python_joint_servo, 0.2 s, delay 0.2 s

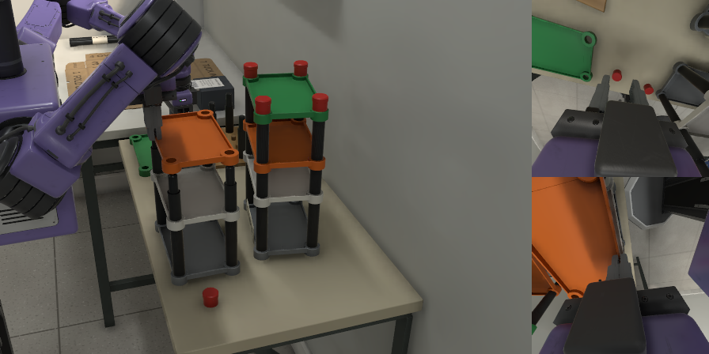R joints 137 13 76 115 107 85 -24, 301 41 285, 1 0 -100, -100 1 -1, 3. L joints 143 71 31 127 -56 -89 77, 400 300 152, 0 0 -100, 8 -100 0, 38. Torso joints 707. Base. Camera 137 -1114 821, 29 83 -49, 95 -32 1
right.servo_j([2.386, 0.227, 1.327, 2.013, 1.859, 1.489, -0.422])
right.gripper.move(0.003)
left.servo_j([2.494, 1.239, 0.537, 2.212, -0.977, -1.553, 1.346])
left.gripper.move(0.038)
torso.move(0.707)
base.move(0.000, 0.000, 0.000)

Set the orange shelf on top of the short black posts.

right.servo_j([2.338, 0.195, 1.269, 2.062, 1.817, 1.374, -0.328])
right.gripper.move(0.000)
left.servo_j([2.495, 1.240, 0.537, 2.213, -0.977, -1.554, 1.347])
